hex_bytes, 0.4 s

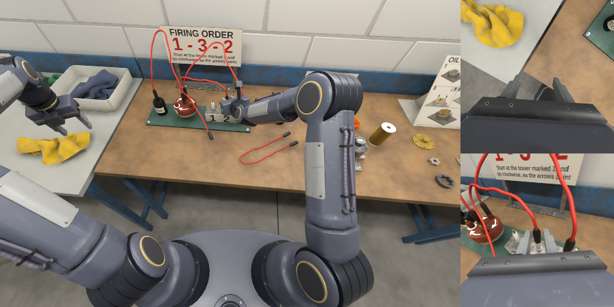R -11 568 657, -32 42 85, 94 0 35, 25. L -513 490 425, -6 99 14, 92 0 39, 66. Base. Head 0 56. Camera 699, 0 83 55, 100 0 0

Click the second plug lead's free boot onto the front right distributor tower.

7F9806758800800800C57800800800800800800665800800800800800
